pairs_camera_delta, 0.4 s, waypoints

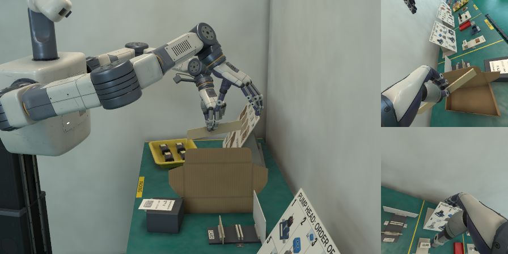R 133 -52 1354, 2 95 31, 97 6 -24, 96, tips 15 -12 123, 21 106 124, 4 106 125, -13 107 122, -28 104 102. L 71 -1 1735, 2 95 30, -43 -26 87, 0, tips 15 -41 125, 23 -55 125, 6 -54 126, -10 -42 56, -22 -42 51. Base. Camera 846, -2 -95 -31

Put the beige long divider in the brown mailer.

R: position x=+0 y=+0 z=+0 | L: position x=+1 y=+86 z=+34 rotation rx=+0.1 ry=+12.5 rz=+4.1 thumb thumb_x=+0 thumb_y=-12 thumb_z=-4 index index_x=-1 index_y=+5 index_z=-2 middle middle_x=+0 middle_y=+8 middle_z=-4 ring ring_x=+0 ring_y=-1 ring_z=+0 little little_x=+1 little_y=+1 little_z=+1 | base forward=+0 left=+0 turn_left=+0.0
